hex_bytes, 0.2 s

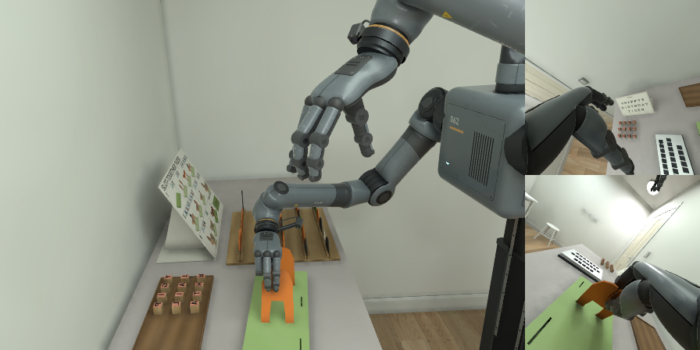R -1 600 857, -2 88 -47, -5 -47 -88, 0, tips 17 41 123, 24 54 125, 6 54 124, -13 37 60. L 89 168 525, 0 100 0, 86 0 52, 96, tips 17 13 122, 29 -106 123, 6 -107 125, -18 -107 121. Base. Camera 701, -2 34 94, 100 4 0

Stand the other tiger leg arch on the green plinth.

7FB88E814982805806FFF800800800800800800800800800800800800800800800800800800000800800800800800800800800800800800800800800800
